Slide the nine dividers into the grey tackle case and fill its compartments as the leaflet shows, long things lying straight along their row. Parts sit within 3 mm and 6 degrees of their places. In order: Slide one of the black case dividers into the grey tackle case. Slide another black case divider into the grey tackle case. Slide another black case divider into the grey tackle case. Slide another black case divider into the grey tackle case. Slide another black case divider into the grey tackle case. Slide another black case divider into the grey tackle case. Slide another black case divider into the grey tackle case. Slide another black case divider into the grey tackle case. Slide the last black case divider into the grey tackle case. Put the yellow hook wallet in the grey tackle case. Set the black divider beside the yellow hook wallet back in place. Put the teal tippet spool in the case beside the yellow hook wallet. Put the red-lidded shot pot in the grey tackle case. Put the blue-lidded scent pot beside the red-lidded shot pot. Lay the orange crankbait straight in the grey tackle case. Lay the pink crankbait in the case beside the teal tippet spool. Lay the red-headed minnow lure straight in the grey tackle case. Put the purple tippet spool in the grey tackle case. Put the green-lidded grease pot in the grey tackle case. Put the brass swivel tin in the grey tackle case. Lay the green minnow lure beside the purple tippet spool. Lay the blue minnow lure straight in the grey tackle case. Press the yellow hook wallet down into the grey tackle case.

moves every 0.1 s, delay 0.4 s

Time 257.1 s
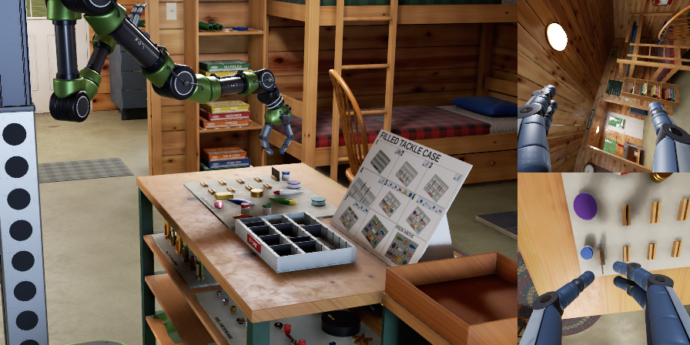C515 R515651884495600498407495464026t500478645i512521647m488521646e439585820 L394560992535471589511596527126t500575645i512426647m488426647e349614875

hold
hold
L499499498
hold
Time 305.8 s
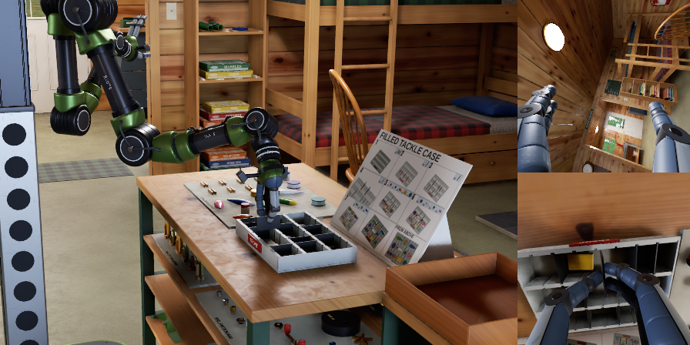C515 R507656727498600505464495593000t500493644i512507646m488507646e421619764 L394570991535471589510596527126t500575645i512426647m488426647e349625876

hold
hold
hold
hold
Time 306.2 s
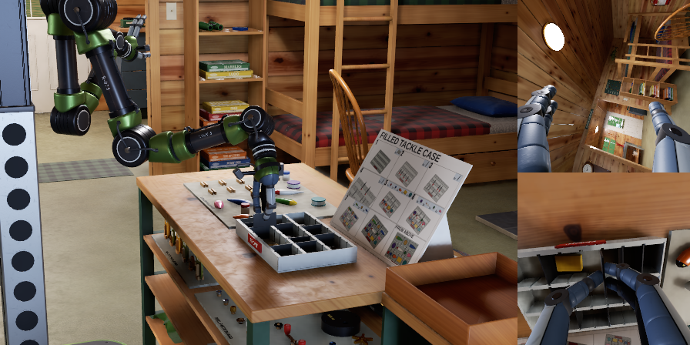C515 R505657733498600505464495593000t500493644i512507646m488507646e418620766 L394570991535471589510596527126t500575645i512426647m488426647e349625876

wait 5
R499500500502500500500
R500503499505500501500
R500505499506501502500
R500506499
R499506499
R499504500501500500500
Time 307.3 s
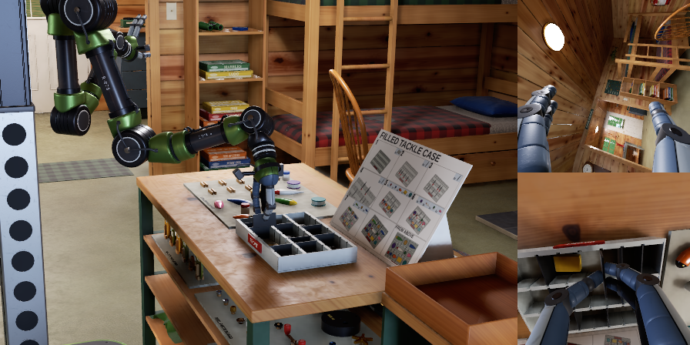C515 R505657733498600505464495593000t500493644i512507646m488507646e418620766 L394570991535471589510596527126t500575645i512426647m488426647e349625876

R499504500
R499503500
R499504500
R499505500
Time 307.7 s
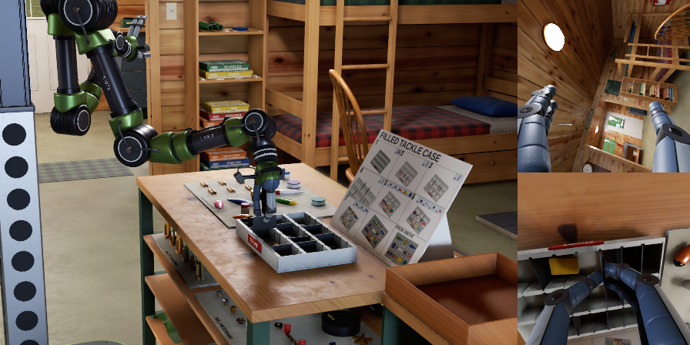C515 R505659733496599510465489593000t500493644i512507646m488507646e419620765 L394570991535471589510596527126t500575645i512426647m488426647e349625876

R499506500
R500507500
R500507500
R499506500
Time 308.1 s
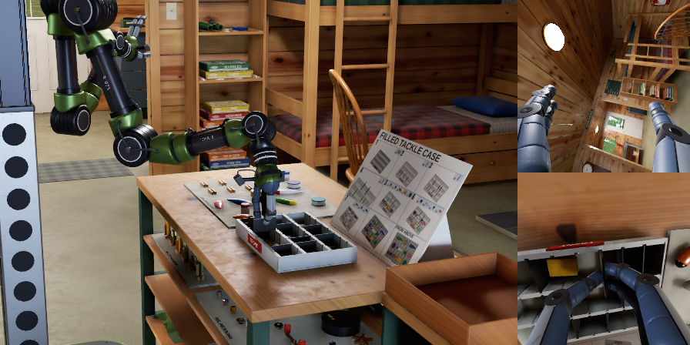C515 R505660733496599511465489593000t500493644i512507646m488507646e419620765 L394570991535471589510596527126t500575645i512426647m488426647e349625876

R499506500
R499506500
R499506500
R499506500
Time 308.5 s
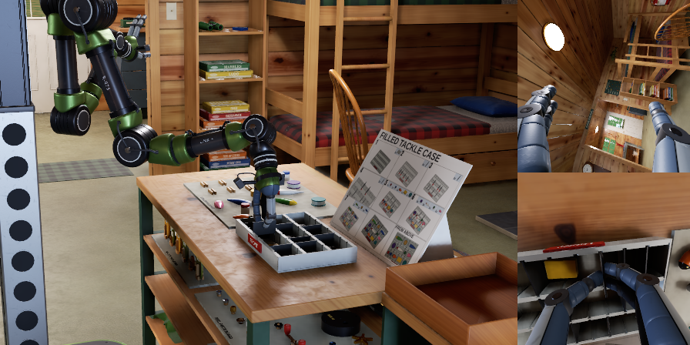C515 R505663733496599511465489593000t500493644i512507646m488507646e419620765 L394570991535471589510596527126t500575645i512426647m488426647e349625876

R499506500
R499506500
R499507500
R499507500
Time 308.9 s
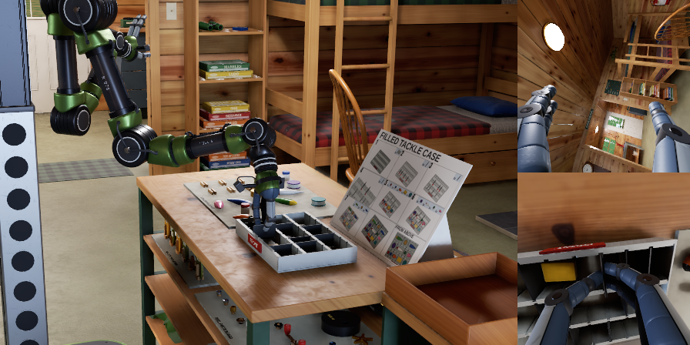C515 R505665733496599511465489593000t500493644i512507646m488507646e418620765 L394570991535471589510596527126t500575645i512426647m488426647e349625876

R499505500
R499503500
hold
hold
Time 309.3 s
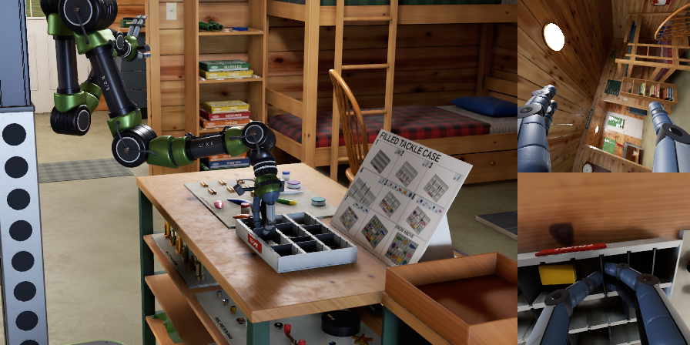C515 R505667733496599511465489593000t500493644i512507646m488507646e418620765 L394570991535471589510596527126t500575645i512426647m488426647e349625876

hold
Rt500512494i500488494m500488494
R499500500t500504498i500496498m500496498
Rt500499500i500501500m500501500
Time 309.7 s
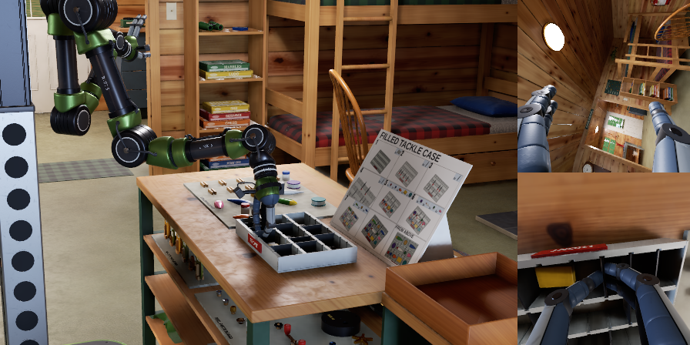C515 R505668733496599511465489593000t500493644i512507646m488507646e418620765 L394570991535471589510596527126t500575645i512426647m488426647e349625876

R499498500t500498500i500502500m500502500
R499496500t500497500i500503500m500503500
R499493500t500496500i500504500m500504500
R499490500t500489500i500511500m500511500
R499486500t500490501
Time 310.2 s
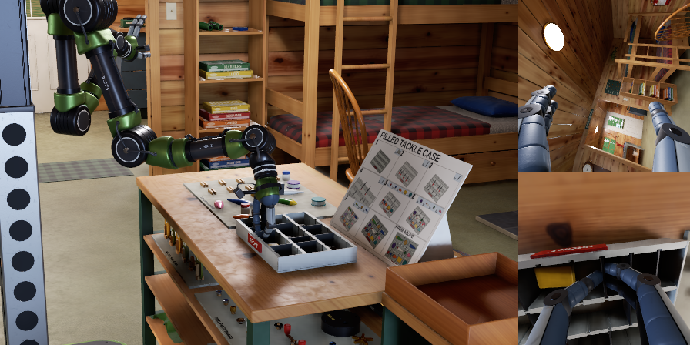C515 R505669733496599511465489593000t500491644i512508646m488508646e418620765 L394570991535471589510596527126t500575645i512426647m488426647e349625876

R500482500t500492501i500508500m500508500
R500479500
R500483500
R499490500
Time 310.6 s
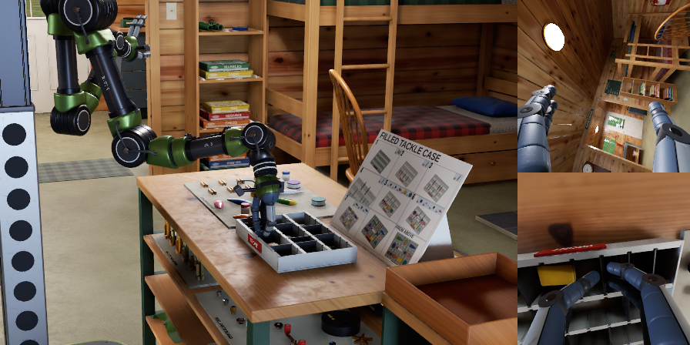C515 R505667733496599511465489593015t500484644i512515646m488515646e418620765 L394570991535471589510596527126t500575645i512426647m488426647e349625876

hold
hold
hold
Rt500488500i500510500m500510500
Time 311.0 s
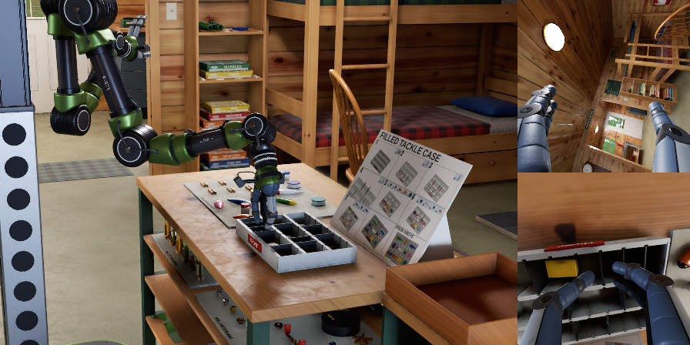C515 R505661733496599511465489593025t500478645i512521646m488521646e419620765 L394570991535471589510596527126t500575645i512426647m488426647e349625876

Rt500479502i500515502m500515502
Rt500478502i500515502m500515502
Rt500478500i500515501m500515501
Rt500477498i500516500m500516500
Rt500477497i500516500m500516500
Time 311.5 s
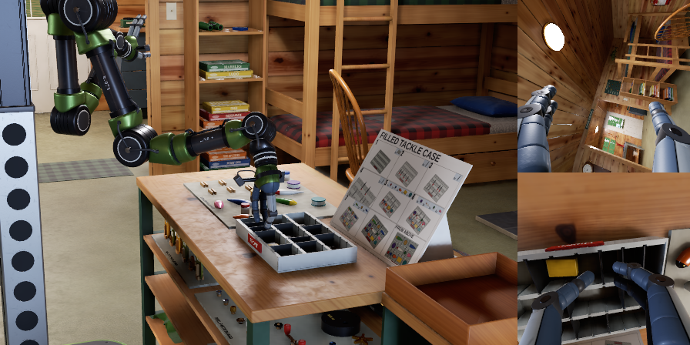C515 R505661733496599511465489593030t500476646i512523646m488523646e419620765 L394570991535471589510596527126t500575645i512426647m488426647e349625876

Rt500478495i500512500m500512500
Rt500481495i500509500m500509500
Rt500485495i500507500m500507500
Rt500488496i500507500m500507500
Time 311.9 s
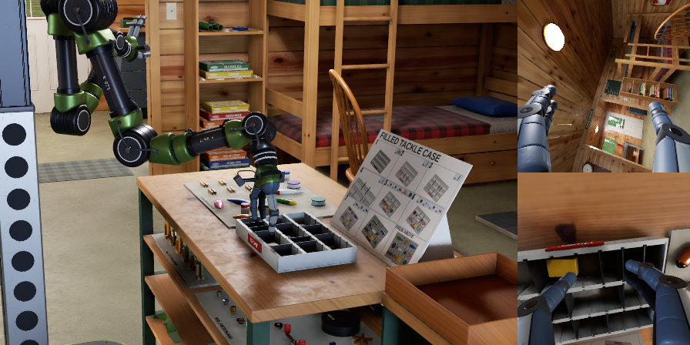C515 R505661733496599511465489593077t500448647i512542648m488542648e419620765 L394570991535471589510596527126t500575645i512426647m488426647e349625876

Rt500490496i500506500m500506500
Rt500491497i500506500m500506500
Rt500492497i500505500m500505500
Rt500492496i500505500m500505500
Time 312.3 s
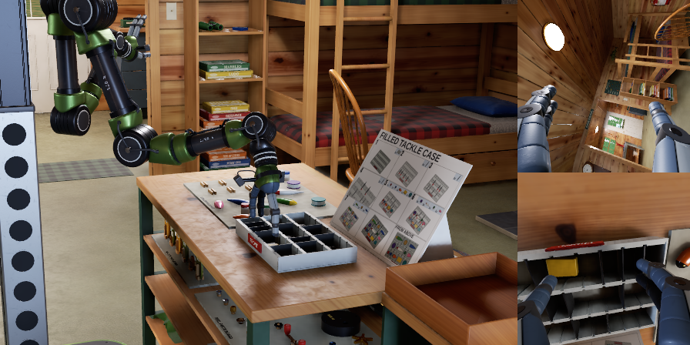C515 R505661733496599511465489593116t500423641i512555648m488555648e419620765 L394570991535471589510596527126t500575645i512426647m488426647e349625876

R501496494498500499500t500491494i500505499m500505499
R505491483495500498500t500491493i500506499m500506499
R511488466490500496500t500492493i500506499m500506499
R518489449486500494500t500494495
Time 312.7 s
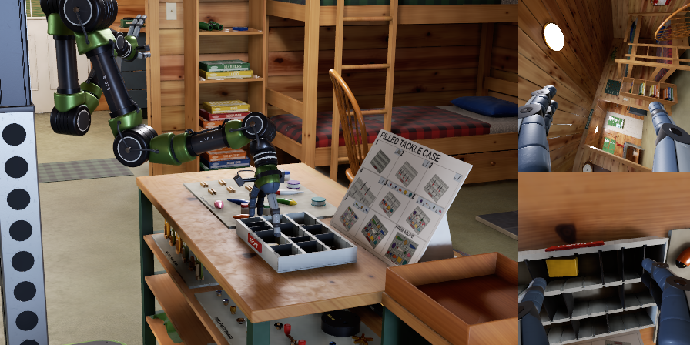C515 R505661733496599511465489593126t500410637i512563648m488563648e419620765 L394570991535471589510596527126t500575645i512426647m488426647e349625876

R520494443483500494500i500504499m500504499
R518501447484500494500t500498498
R512504462488499496500
R506504478
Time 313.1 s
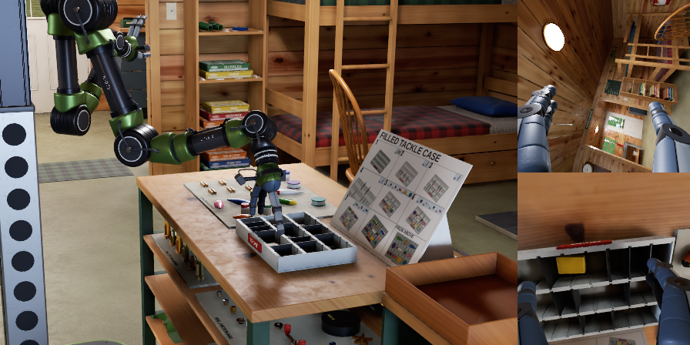C515 R506659728498600506464493593126t500400630i512570647m488570647e420620764 L394570991535471589510596527126t500575645i512426647m488426647e349625876

hold
hold
hold
hold
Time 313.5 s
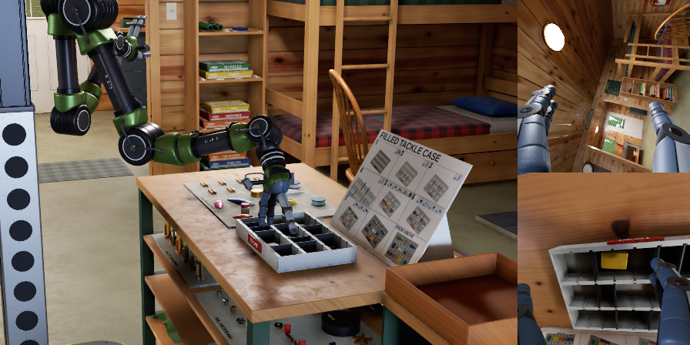C515 R513658711504599490464511593126t500397626i512573647m488573647e424618761 L394570991535471589510596527126t500575645i512426647m488426647e349625876

hold
hold
hold
hold
hold
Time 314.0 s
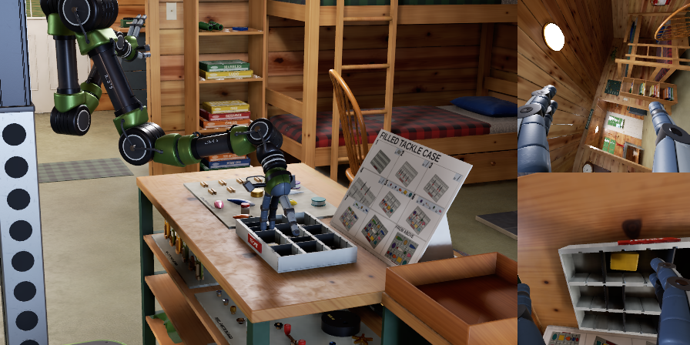C515 R513659709505599487464514592126t500396626i512573647m488573647e424618761 L394570991535471589510596527126t500575645i512426647m488426647e349625876

hold
R500505499
R500511499
R500517499
R500520499499500499500
R499521499
R499520499
R499515500
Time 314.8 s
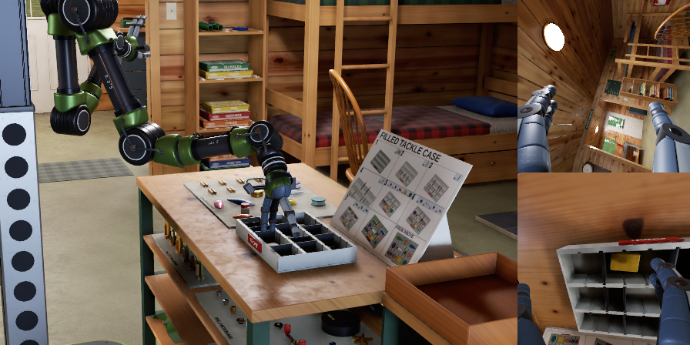C515 R514661709505599487464514592126t500396626i512573647m488573647e424618761 L394570991535471589510596527126t500575645i512426647m488426647e349625876

R499511500
R500506499
hold
R499500498
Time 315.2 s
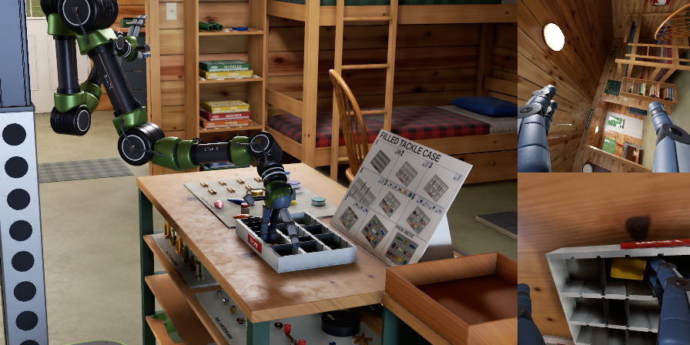C515 R514668708505599486464515592126t500396626i512573647m488573647e423618761 L394570991535471589510596527126t500575645i512426647m488426647e349625876

R499499498
R499499498
R500499498
R500499498
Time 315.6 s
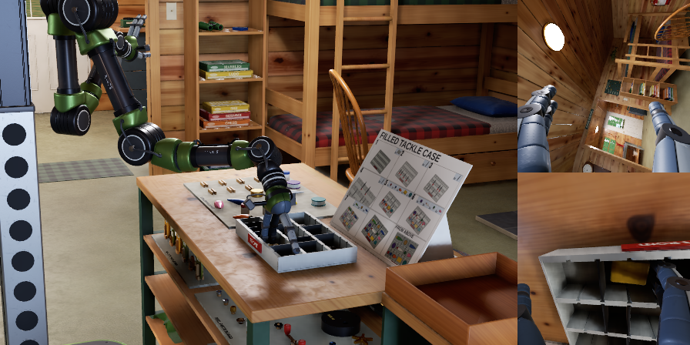C515 R514670708505599486464515592126t500396626i512573647m488573647e423618761 L394570991535471589510596527126t500575645i512426647m488426647e349625876

hold
R499499498
hold
hold
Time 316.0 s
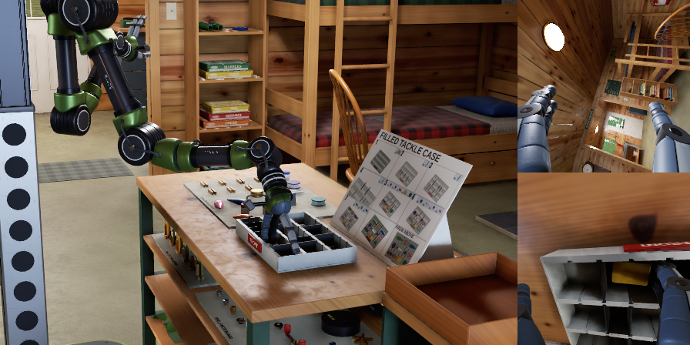C515 R514670707505599486464515592126t500396626i512574646m488573647e423618761 L394570991535471589510596527126t500575645i512426647m488426647e349625876

hold
hold
hold
hold
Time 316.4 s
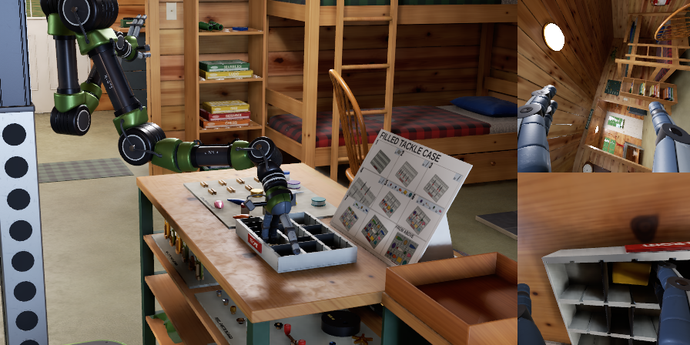C515 R514670707506599486464515592126t500396626i512574646m488573647e424618760 L394570991535471589510596527126t500575645i512426647m488426647e349625876

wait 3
R500499500500499500500
R501499500500498500500
R502499501500496500500
R502499501500495500500
R502499501500495500500
R501499501500496500500
R501499501500496500500
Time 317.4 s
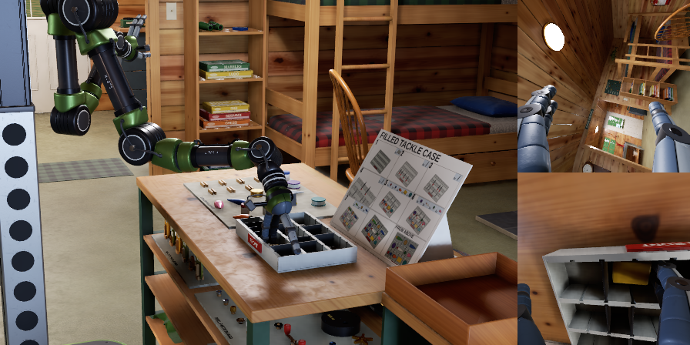C515 R514670707506599486463515592126t500396626i512574646m488573647e424618760 L394570991535471589510596527126t500575645i512426647m488426647e349625876

R501499501500496500500
hold
R500499500500498500500
hold
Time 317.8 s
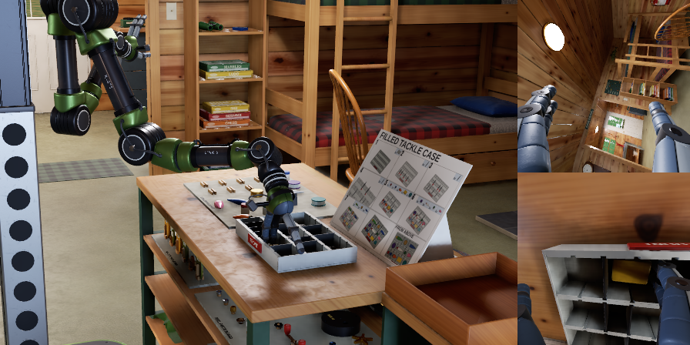C515 R515670707506599487458515590126t500396626i512574646m488573647e424618760 L394570991535471589510596527126t500575645i512426647m488426647e349625876

hold
hold
hold
hold
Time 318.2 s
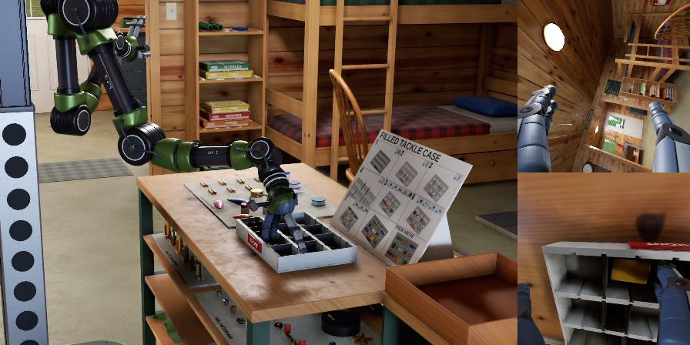C515 R516670707506599487455514588126t500396626i512574646m488573647e423618760 L394570991535471589510596527126t500575645i512426647m488426647e349625876

hold
R499498502
R498497503
R498494503
R498491502
R499486500
R499481500
R499475500
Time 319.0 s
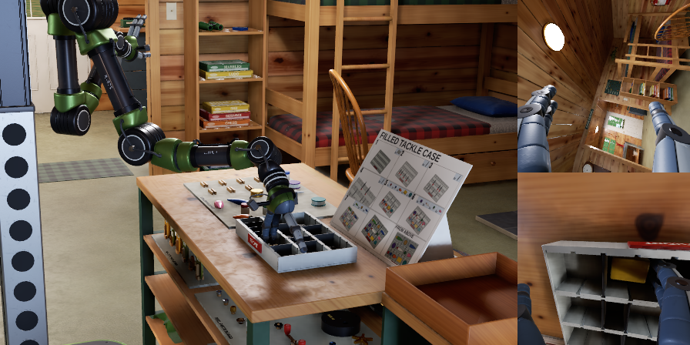C515 R516670708506599487455515588126t500396626i512574646m488573647e423618760 L394570991535471589510596527126t500575645i512426647m488426647e349625876

R499472500
R499477500
hold
hold
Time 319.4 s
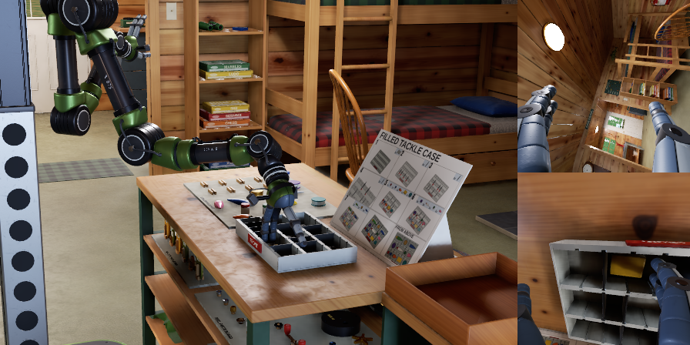C515 R516665708506599487455515588126t500396626i512574646m488573647e423618761 L394570991535471589510596527126t500575645i512426647m488426647e349625876

hold
hold
Rt500522516
Rt500524517
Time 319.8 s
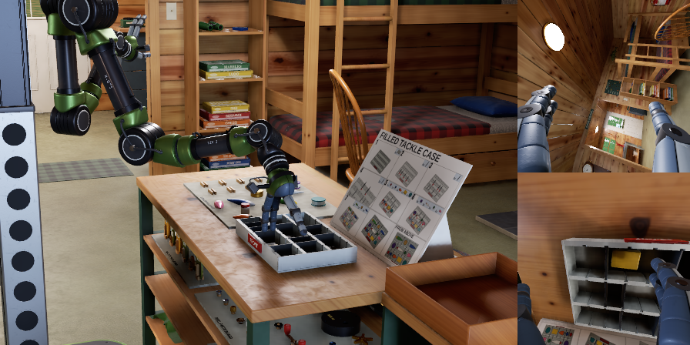C515 R516659708507599487455515588126t500396626i512574646m488573647e424618760 L394570991535471589510596527126t500575645i512426647m488426647e349625876

hold
Rt500513507
hold
hold
Rt500502501
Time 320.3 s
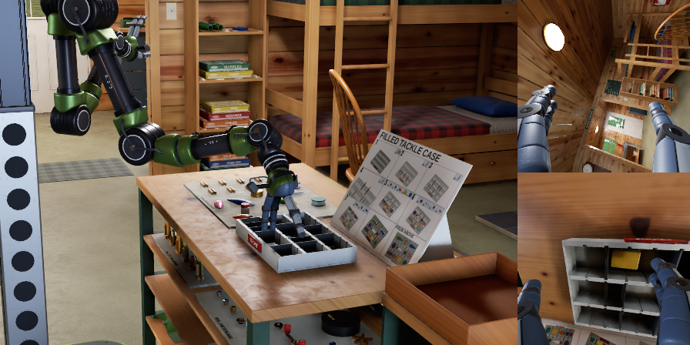C515 R516659708506599487455514588126t500412638i512574646m488573647e424618760 L394570991535471589510596527126t500575645i512426647m488426647e349625876

hold
hold
R494495512503501501500t500505500i500495500m500496500
R488493525506503502500t500513500i500488500m500488500
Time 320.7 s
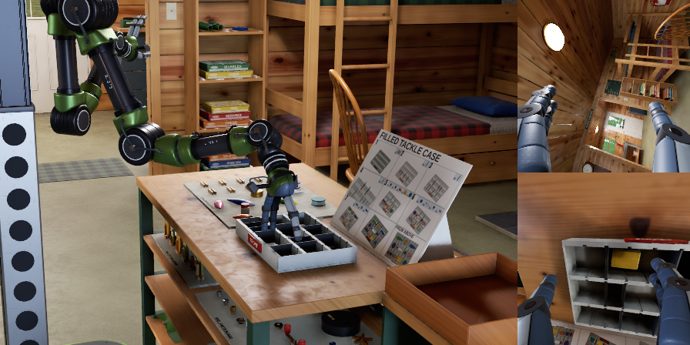C515 R516659708506599487455514588126t500425645i512574646m488573647e424618760 L394570991535471589510596527126t500575645i512426647m488426647e349625876

R479495545510505504500t500512500i500488500m500488500
R473500559512507506500t500511500i500489500m500489500
R473507559512507506500t500512500i500489500m500489500
R477511550510506505500t500512500i500489500m500489500
R485511531507504503500t500511500i500489500m500489500
Rt500511500i500489500m500489500
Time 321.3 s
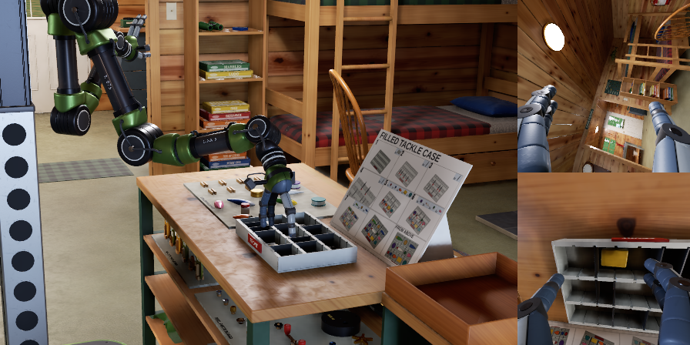C515 R513657714505600492457509590110t500435646i512563647m488563647e422618762 L394570991535471589510596527126t500575645i512426647m488426647e349625876

Rt500512500i500488500m500489500
R499500501t500512500i500488500m500488500
Rt500512500i500488500m500488500
Rt500512500i500488500m500488500
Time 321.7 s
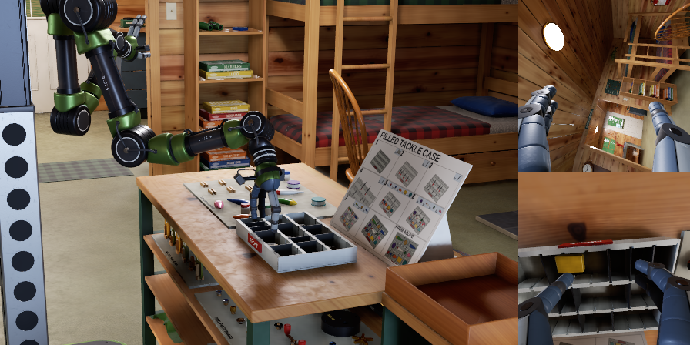C515 R505660732499600503463497593084t500449646i512550647m488550647e417621766 L394570991535471589510596527126t500575645i512426647m488426647e349625876

Rt500512500i500488500m500488500
Rt500511500i500488500m500488500
Rt500507498i500495499m500495499
Rt500504500i500497500m500496500
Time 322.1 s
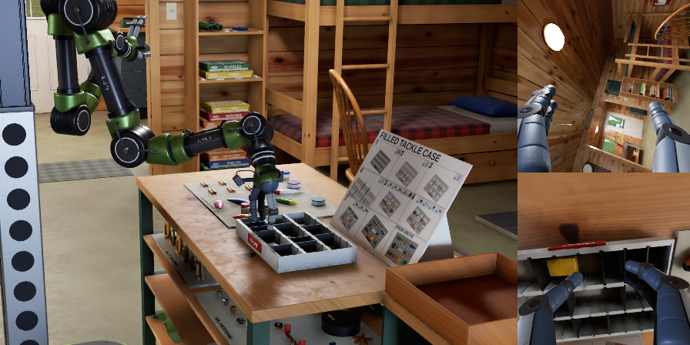C515 R505661733498600505464495593057t500463646i512536647m488537647e417621766 L394570991535471589510596527126t500575645i512426647m488426647e349625876

Rt500505499i500496499m500496499
Rt500511497i500490498m500490498
Rt500502499i500498499m500498499
Rt500498501i500501501m500501501
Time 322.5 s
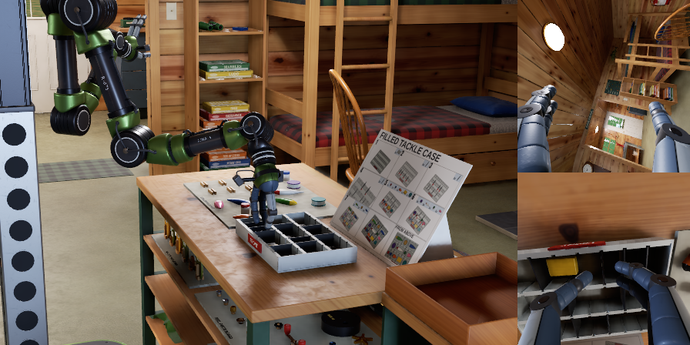C515 R505661733498600505464495593031t500476645i512524647m488524647e417621766 L394570991535471589510596527126t500575645i512426647m488426647e349625876

R499504500t500500502i500498501m500498501
R499510500i500497501m500497501
R498516500i500496500m500495500
R498518500t500504500i500495500m500495500
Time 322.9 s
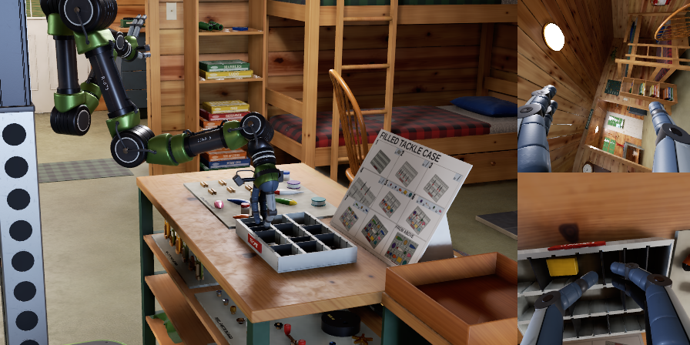C515 R505661733498600505464495593017t500484643i512517645m488518645e417621766 L394570991535471589510596527126t500575645i512426647m488426647e349625876

R498515500501500500500t500504500i500495500m500495500
R499511500t500504500i500495500m500495500
Rt500504500i500495500m500495500
R500502499500500500500t500504500i500495500m500495500
